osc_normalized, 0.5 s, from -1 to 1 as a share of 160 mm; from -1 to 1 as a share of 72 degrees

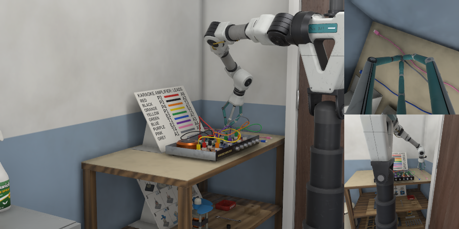R -298 -809 888, -11 -46 -88, -18 88 -44, 9, tips 0 -10 199, 10 5 199, -10 5 199. Base. Camera 1673 1065 1345, -64 -76 -15, -76 64 0

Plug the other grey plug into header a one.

[0.028, 0.009, 0.083, 0.000, 0.000, 0.000, 0.88, 0.000, -0.018, 0.007, 0.015, 0.007, 0.011, -0.017, 0.009, 0.009, 0.000, 0.000, 0.000]
